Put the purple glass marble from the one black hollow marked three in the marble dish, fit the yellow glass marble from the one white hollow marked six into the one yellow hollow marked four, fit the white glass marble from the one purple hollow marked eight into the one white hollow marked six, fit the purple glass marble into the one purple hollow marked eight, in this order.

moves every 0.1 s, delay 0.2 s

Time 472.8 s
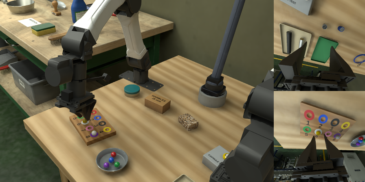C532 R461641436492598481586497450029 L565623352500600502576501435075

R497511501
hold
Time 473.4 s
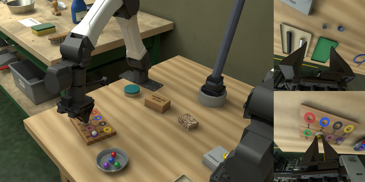C532 R461644436493599484586498450015 L565623352500600502576501435075

R497508500502500500497
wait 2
R495490497497500503500
R494474494492500506500
R499464489489499508500
R507458483487498508500
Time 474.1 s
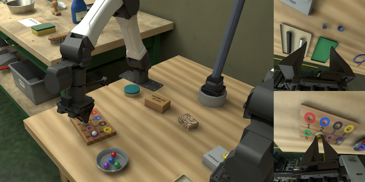C532 R461644436493599484586498450015 L565623352500600502576501435075

R524465475489495506500
R542482469494492502500
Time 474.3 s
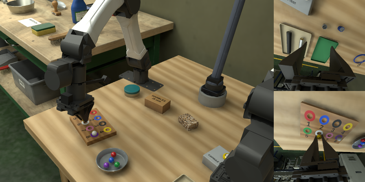C532 R460640435491598481587498450015 L565623352500600502576501435075

R552500470499491499500
R551508474502493497500
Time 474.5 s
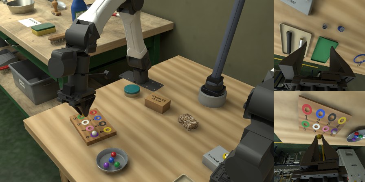C532 R463634432488596474588498452015 L565623352500600502576501435075

R534512483504496497500
R517515492505500498500
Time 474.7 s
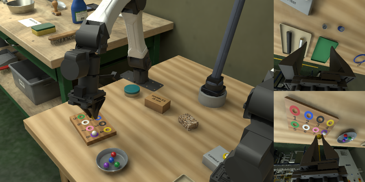C532 R472634428491596473591497459015 L565623352500600502576501435075

R506515498505502498500
R502512501505502499500
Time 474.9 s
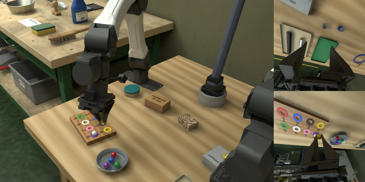C532 R478636425493596474592496462015 L565623352500600502576501435075

hold
hold
